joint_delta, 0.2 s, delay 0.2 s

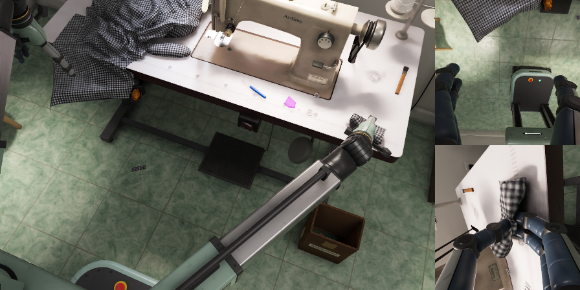R joints 29 90 272 20 -41 155, 842 -547 790, 76 -17 -62, -61 14 -78, 0, tips 0 -3 143, 12 10 145, -12 11 145. L joints 15 115 200 0 -115 75, 593 311 964, 0 0 -100, 0 -100 0, 126, tips 0 75 145, 12 -74 147, -12 -74 147. Torso joints 435. Camera 147 -354 1716, 45 18 -87, 38 -93 0

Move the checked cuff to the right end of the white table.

R500505497498495502571t500459502i500536501m500536500
